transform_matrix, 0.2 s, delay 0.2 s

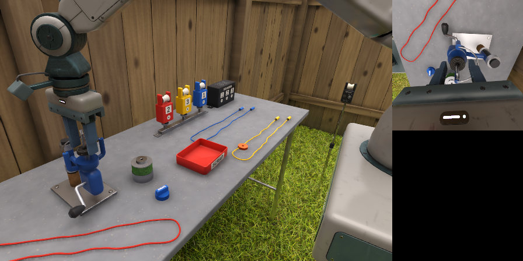R 636 248 910, 1 0 -100, 100 6 1, 46. Camera 185 500 1181, 48 -75 -45, -83 -55 2
matrix: -0.064 0.998 0.007 0.636 0.998 0.064 -0.004 0.248 -0.004 0.007 -1.000 0.910; gripper: 0.046

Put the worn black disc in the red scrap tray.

matrix: -0.063 0.998 0.009 0.636 0.998 0.063 -0.003 0.247 -0.004 0.009 -1.000 0.906
